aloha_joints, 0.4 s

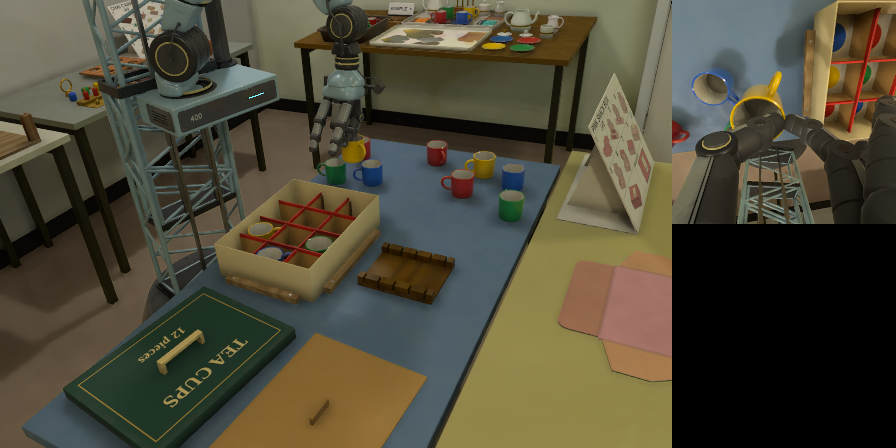R joints -39 22 -18 127 -3 34 102, 529 159 181, 3 -14 -99, 21 -97 15, 0, tips 0 -11 175, 30 106 172, 0 8 178, -30 101 174. Torso joints 494. Base. Camera 1525 -778 767, -64 56 -52, 69 72 -8
[-0.679, 0.388, -0.314, 2.213, -0.050, 0.585, 1.784, 0.00, 0.000, -0.011, 0.175, 0.030, 0.106, 0.172, 0.000, 0.008, 0.178, -0.030, 0.101, 0.174, 0.494, 0.000, 0.000, 0.000]

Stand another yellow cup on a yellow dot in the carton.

[-0.523, 0.399, -0.370, 2.215, 0.001, 0.575, 1.714, 0.00, 0.000, 0.010, 0.164, 0.030, 0.108, 0.170, 0.000, -0.025, 0.157, -0.030, 0.099, 0.175, 0.494, 0.000, 0.000, 0.000]
